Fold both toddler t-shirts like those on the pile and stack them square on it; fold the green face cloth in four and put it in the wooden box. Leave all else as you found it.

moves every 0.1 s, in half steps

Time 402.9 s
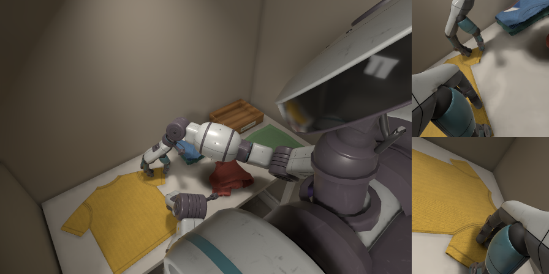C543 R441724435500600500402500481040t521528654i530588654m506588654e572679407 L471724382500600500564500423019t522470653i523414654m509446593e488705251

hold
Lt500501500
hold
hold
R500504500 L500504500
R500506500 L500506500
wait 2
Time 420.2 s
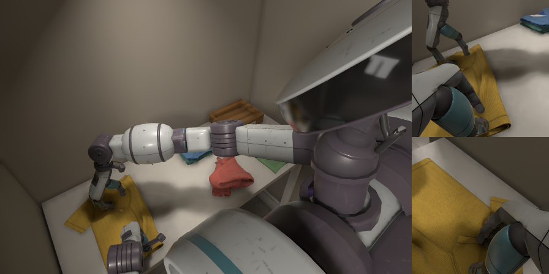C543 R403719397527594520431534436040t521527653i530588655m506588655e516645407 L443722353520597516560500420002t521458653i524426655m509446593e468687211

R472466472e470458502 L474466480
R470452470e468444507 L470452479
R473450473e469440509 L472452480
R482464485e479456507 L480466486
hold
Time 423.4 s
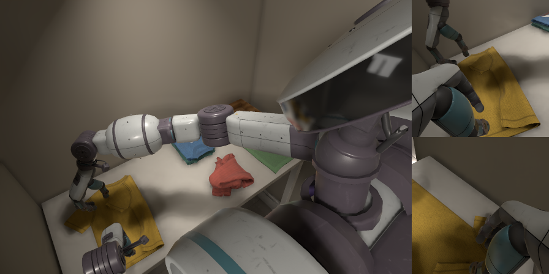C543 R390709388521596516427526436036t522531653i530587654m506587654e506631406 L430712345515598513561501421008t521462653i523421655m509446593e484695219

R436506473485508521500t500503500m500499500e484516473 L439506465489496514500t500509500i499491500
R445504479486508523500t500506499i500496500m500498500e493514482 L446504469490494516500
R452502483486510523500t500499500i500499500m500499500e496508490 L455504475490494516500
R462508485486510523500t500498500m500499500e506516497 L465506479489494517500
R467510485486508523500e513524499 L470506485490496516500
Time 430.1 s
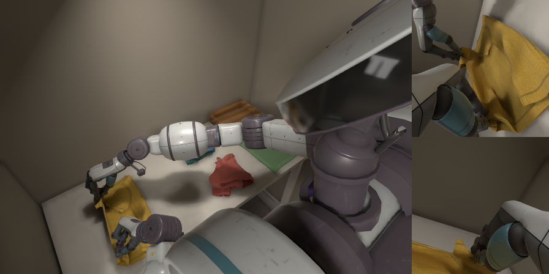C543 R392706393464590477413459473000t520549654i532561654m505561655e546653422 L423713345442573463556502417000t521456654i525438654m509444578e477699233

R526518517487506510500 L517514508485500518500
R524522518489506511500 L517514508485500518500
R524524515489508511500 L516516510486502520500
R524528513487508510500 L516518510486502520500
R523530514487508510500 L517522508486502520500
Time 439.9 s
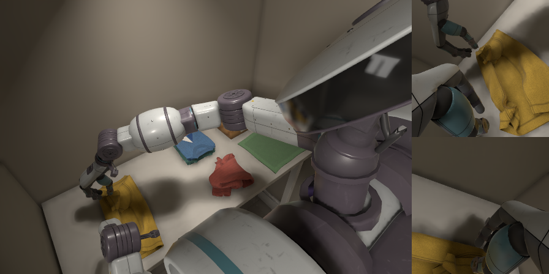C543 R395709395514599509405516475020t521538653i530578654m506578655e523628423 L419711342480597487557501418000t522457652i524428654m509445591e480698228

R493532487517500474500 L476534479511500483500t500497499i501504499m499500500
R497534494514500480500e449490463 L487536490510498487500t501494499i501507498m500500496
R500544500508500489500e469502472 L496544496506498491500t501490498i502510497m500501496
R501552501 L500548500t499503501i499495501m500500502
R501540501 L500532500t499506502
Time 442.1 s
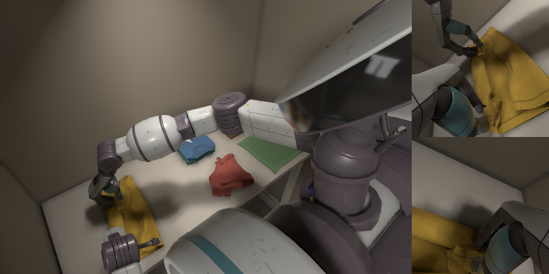C543 R402720397526595517407529477020t521538653i530578654m506578655e520629420 L423721343489599492557500418002t521458653i524426655m508445593e487698225

R531500511 L526500511
R534500511e527492524 L526500511
R537500511 L524502510
R538500510 L525502508
R538500510 L525502508
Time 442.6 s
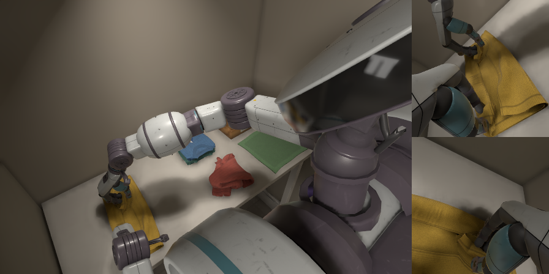C543 R412720400525595517407529477020t521538653i530578654m506578655e528628426 L430722346489599492557500418002t521458653i524426655m508445593e491700227

R538500510 L525500508
R537498511 L524500510
R535498510 L524500510
R533498510 L523500511
R530488507 L523490514
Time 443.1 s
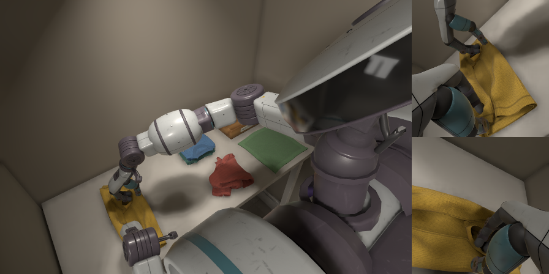C543 R421720402525595517407529477020t521538653i530578655m506578655e536628431 L436722348489599492557500418002t521458653i524425655m508445593e495701228

R525476508e523480520 L523478517
R524452507e523468523 L523456517
R521442507e521464524 L520446517
R514456503 L511458511
L504484504
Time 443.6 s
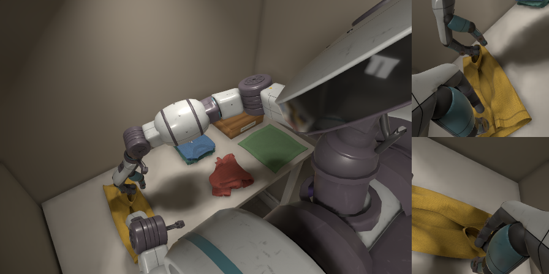C543 R427709404525595517407529477020t521538653i530578654m506578655e542622436 L441712352488599493557501418002t521458653i524425655m508445593e495703235

hold
hold
hold
R500500500
hold
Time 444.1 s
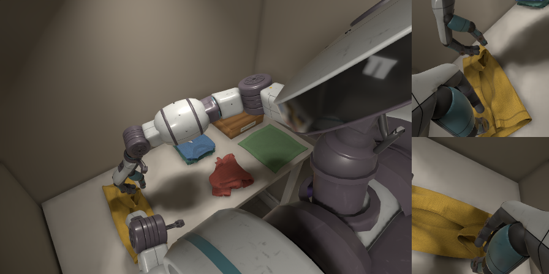C543 R427709404526595517407529477020t521538653i530578654m506578655e542622436 L441712352489599492557500418002t521458653i524425655m508445593e495703235

hold
L500500500
R497500497 L500500500500498500500t500503500i500498500
R486500483500502500500 L500500500504488499500t500506500i499494500
R474502472501504501500 L500500500507476496500t500509500i499491500e518502504
R472502466501504501500 L499500499510468493500t500508500i499492500e510500501
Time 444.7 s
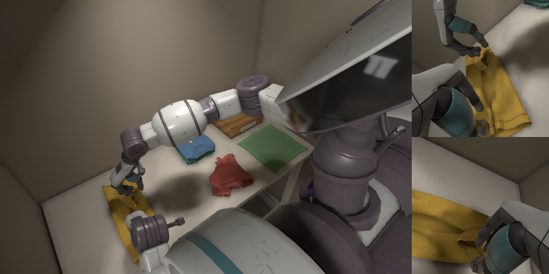C543 R424710401526595516407529479020t521538653i530578654m506578655e539623435 L442712352491599494564501423010t521464653i523420654m508445593e498703236

R474502472503506500500 L497500497510466493500e514502506
R481506476 L500502497510466493500e514502506
R491508483501506501500 L501502499508466494500e504502501
R499506490 L500500500506466497500e490500501
R506508494 L500502500504466499500e487500507
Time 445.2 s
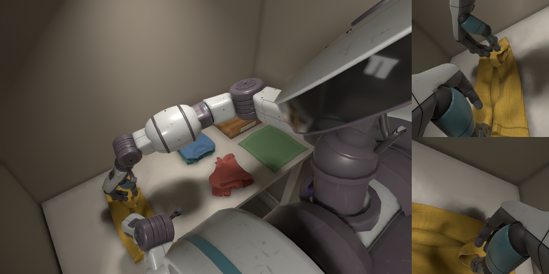C543 R420711396526595517406529483020t521538653i530578654m506578655e534624432 L441712352497600500584502445017t521468653i523416654m508445593e499703237

R514512503 L500502500503466500500e485502513
R521518510 L500502500500466500500e487504518
R528522514500502500500 L500502503500466500500e499506530
R528520514 L501500504500466500500e499506533
R527524513 L501504501500466500500e494506531
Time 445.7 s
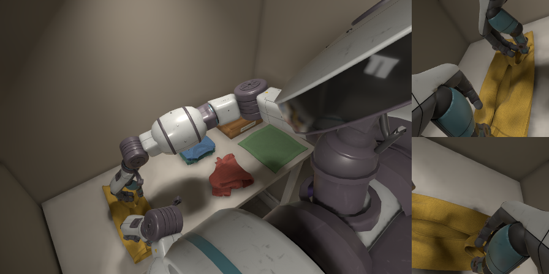C543 R425715398526595517405528484020t521538653i530578654m506578655e539625434 L442713352498600501596502473017t521468653i523416654m508445593e497704242

R521524510 L500504500499466501500
R513518507 L499502501499466501500e521508544
R509516506 L501502501500466500500
R506514503 L501504501500464500500
R504514501 L503506500497464500500
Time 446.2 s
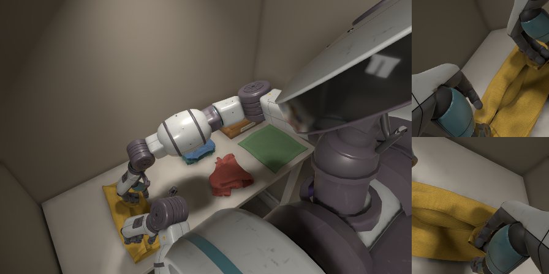C543 R429720399526595516405528484020t521538653i530578654m506578655e542628434 L442714352498600501600502503017t521468653i523416654m508445593e503706252

L501506501497466500500e524506549
R500500503 L501506501499466501500
R499490504 L500506500499466501500
R496476507 L501504501500466500500
R493462510 L499504501500466500500e517500548
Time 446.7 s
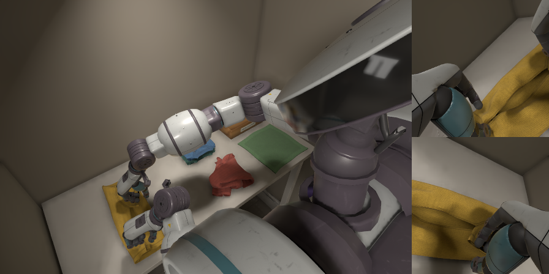C543 R429719400526595517405528484020t521538653i530578654m506578655e543627435 L442715353498600500595502533017t521468653i523416654m508445593e510707264

R494460509 L500506500499468501500e503500537
R496474504 L500502500499480501500
hold
hold
R500500500
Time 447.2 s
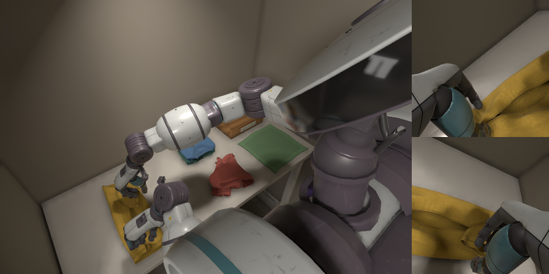C543 R428713401526595516405528484020t521538653i530578654m506578655e543625436 L442716352498600499589502546017t521468653i523416654m508445593e510707269

hold
R482500513497494503500t500496500i500503500m500504500 L500500500500498500500
R451500530493486507500t500493500i500507500m500507500 L499502501500496500500
R430500543490482513500t500490500i500510500m500510500e473506485 L499502501500496500500
R425502544489480514500t500489500i500511500m500511500e470510482 L499502501500496500500
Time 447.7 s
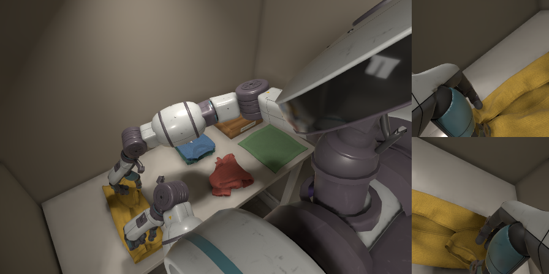C543 R418713407519597514406522474036t521530653i530586655m506586655e539626434 L442716353497600499588503548017t521468653i523416654m508445593e511707269

R434504541489480514500t500489500i500511500m500511500e473516479 L500502500500496500500e511500511
R441506537487480516500t500490500i500510500m500510500e474526477 L501502499500496500500e514500511
R449504531487480516500t500493500 L501502499500496500500e513498510
R456504530489480514500 L500502500500494500500
R466508523489480514500 L500504500500494500500
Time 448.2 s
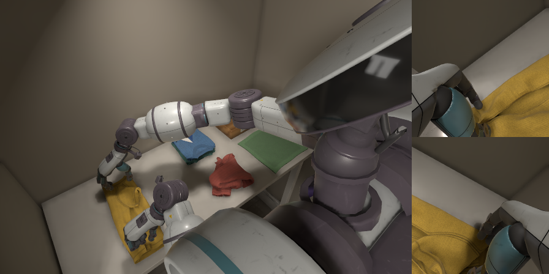C543 R404714415506600505411508455059t521518653i530598654m505598655e533631428 L442716353498600499585502552017t521469653i523416654m508445593e513707272

R476510519489480514500 L500504500500496500500
R486512511490484513500 L500506500500496500500
R493510504494488509500 L500506500
R499518501 L500512500
R500524500 L500518500e490502487
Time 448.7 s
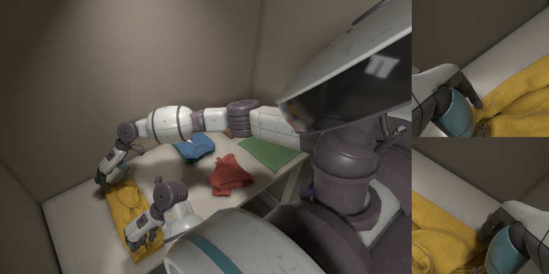C543 R401718417499600499416499446059t521518653i530598654m505598655e530638423 L442718353498600499584502554017t521468653i523416654m508445593e514707272

R500530500500500500500 L500526500e482502482
R501534499 L499530499e480502480
R500526500 L499522499e489500486
L500510500e494500494
hold
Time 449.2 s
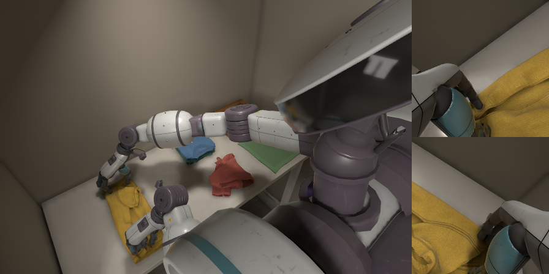C543 R401723417499600499416498446059t521518653i530598654m505598655e529641421 L442723353498600499584502554017t521468653i523416654m508445593e511707269

hold
hold
R500502500 L500502500
R500504500 L500504500i499499501
R500504500
